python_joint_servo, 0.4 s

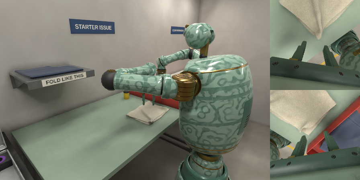R joints 119 40 -106 117 129 -95 48, 441 -155 163, 1 0 -100, 82 -57 0, 50. L joints 105 36 -91 131 129 -108 75, 357 111 152, -1 0 -100, -82 -58 1, 49. Torso joints 266. Base. Camera -193 850 554, 63 -70 -32, -75 -67 -1
right.servo_j([2.076, 0.700, -1.859, 2.042, 2.248, -1.661, 0.832])
right.gripper.move(0.050)
left.servo_j([1.827, 0.624, -1.581, 2.290, 2.248, -1.892, 1.313])
left.gripper.move(0.049)
torso.move(0.266)
base.move(0.000, 0.000, 0.000)

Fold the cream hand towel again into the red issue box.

right.servo_j([2.074, 0.701, -1.859, 2.041, 2.247, -1.661, 0.830])
left.servo_j([1.826, 0.623, -1.581, 2.288, 2.247, -1.892, 1.312])
base.move(0.016, -0.002, -0.074)
